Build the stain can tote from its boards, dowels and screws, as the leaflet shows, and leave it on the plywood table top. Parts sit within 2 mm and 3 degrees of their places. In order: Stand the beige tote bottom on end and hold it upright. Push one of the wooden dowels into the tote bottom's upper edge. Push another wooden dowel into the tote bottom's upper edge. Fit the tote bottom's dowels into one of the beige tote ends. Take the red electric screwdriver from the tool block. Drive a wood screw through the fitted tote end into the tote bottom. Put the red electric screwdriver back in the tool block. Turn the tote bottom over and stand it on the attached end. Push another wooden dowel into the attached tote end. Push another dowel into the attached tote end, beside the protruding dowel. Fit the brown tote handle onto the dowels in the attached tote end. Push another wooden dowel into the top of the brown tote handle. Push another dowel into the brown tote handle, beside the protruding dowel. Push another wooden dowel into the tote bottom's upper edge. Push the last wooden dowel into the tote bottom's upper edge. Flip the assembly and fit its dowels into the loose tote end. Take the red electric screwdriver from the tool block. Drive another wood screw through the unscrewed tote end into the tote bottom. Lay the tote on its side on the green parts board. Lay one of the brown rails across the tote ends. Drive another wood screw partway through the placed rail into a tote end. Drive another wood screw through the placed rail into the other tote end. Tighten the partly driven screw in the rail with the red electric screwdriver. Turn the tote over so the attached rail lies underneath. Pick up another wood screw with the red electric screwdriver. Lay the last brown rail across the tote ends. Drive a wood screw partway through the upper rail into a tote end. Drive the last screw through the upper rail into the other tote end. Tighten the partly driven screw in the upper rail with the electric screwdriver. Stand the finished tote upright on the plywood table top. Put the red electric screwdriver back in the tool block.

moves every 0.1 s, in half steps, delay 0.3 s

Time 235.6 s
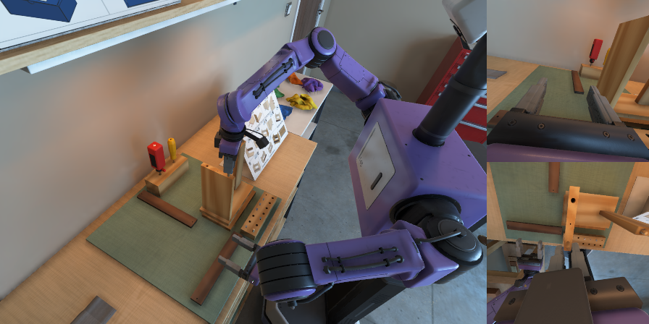C544 R499647383499600500520501598016e558572441 L500691342413500549549500587072e524613293

R500500500500500500484
hold
hold
hold
R500504500
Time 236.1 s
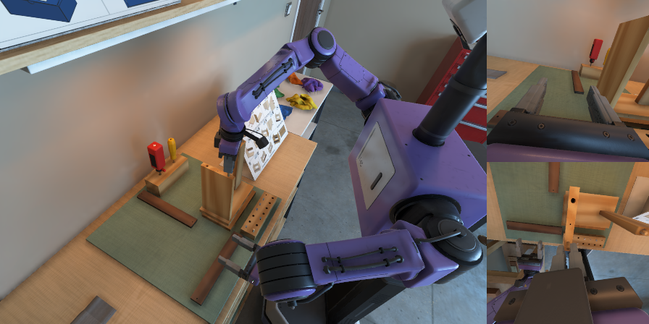C544 R499647383499600500520501598000e558572441 L500691342413500549549500587072e524613293

R500510500
R500518500
R500524500
R500524502
R500528502
R498530502500500498500
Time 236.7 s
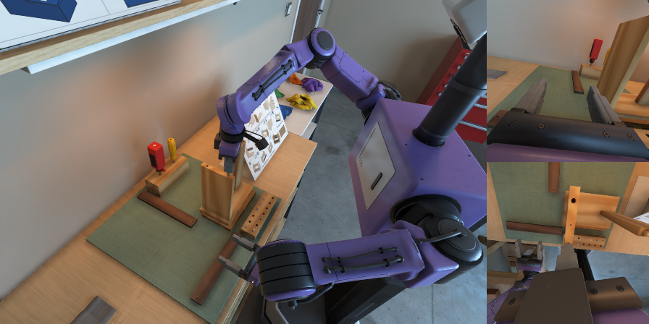C544 R499648383499600499520501598000e558573441 L500691342413500549549500587072e524613293

R498534502
R498536502
R496538501
R495538503
R495538503
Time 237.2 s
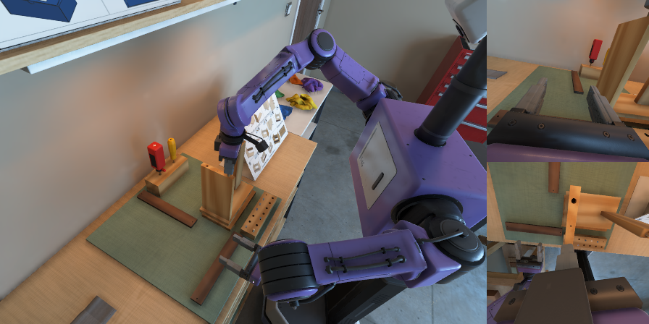C544 R499650383498600499520501598000e557573440 L501691342413500549549500587072e524613293

hold
hold
hold
R495536503
hold
R495538503
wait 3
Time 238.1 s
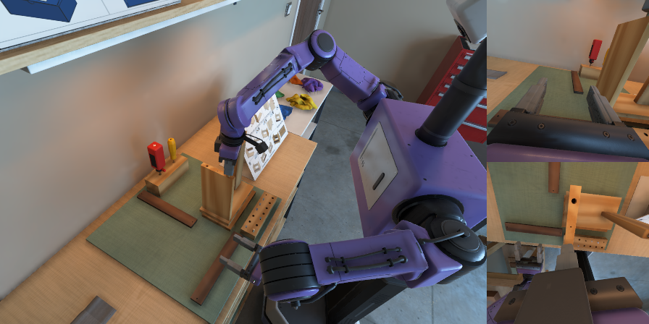C544 R499651383498600499520501598000e557574440 L501691342413500549549500587072e524614293

R493544503e489522502
R493552503e487526501
R493552503
hold
R489504502500500498510
R489504502500500498505
hold
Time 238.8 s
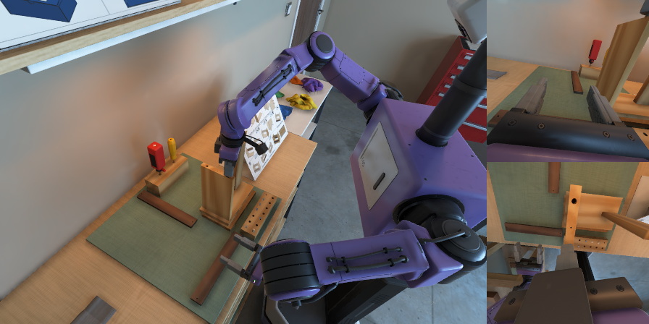C544 R499652383498600499520501598000e556575440 L501690342413499549549500587072e524613293

hold
hold
R506510501
R510514502500500498500
R512518503
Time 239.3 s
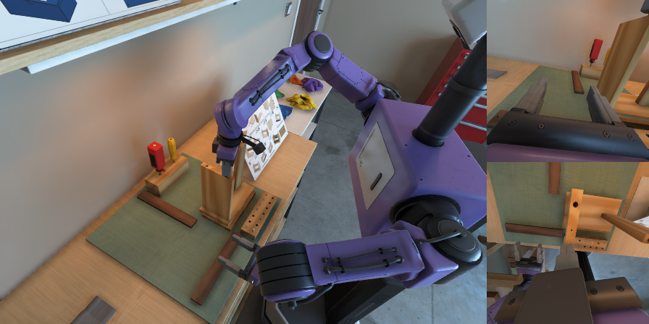C544 R498652383498600499520501598000e556575440 L500691342413500549549500587072e524613293

R507522504
R505524505
R503524507503498497500
hold
hold
